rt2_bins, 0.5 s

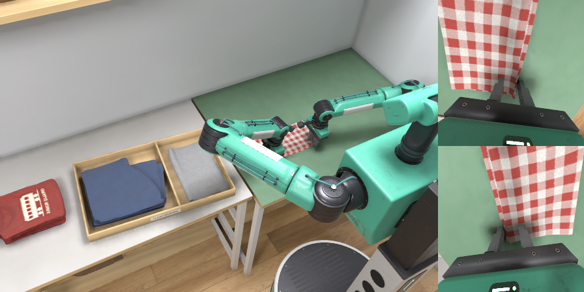R 515 -106 794, 4 -1 -100, 100 -1 4, 32. L 514 121 794, 4 0 -100, -100 1 -4, 32. Base. Camera -338 843 2166, 57 -31 -76, -45 -89 3

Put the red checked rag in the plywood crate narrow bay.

0 133 128 128 128 128 128 209 133 128 128 128 128 128 208 128 128 128
